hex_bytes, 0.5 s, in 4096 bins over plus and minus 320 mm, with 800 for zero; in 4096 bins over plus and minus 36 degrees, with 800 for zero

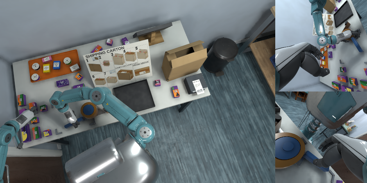R -412 1340 226, -1 100 -1, 45 0 -89, 41, tips 15 19 124, 21 75 126, 4 75 126. L -580 1091 198, -30 93 22, -60 0 -80, 48, tips 15 -16 124, 22 -78 126, 5 -79 125. Base. Camera 2226, -1 96 30, 100 1 0

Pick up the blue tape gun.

80280280C8008157D1923800800800800800800800800800800800800800800800802800800800800800800800800800800800800
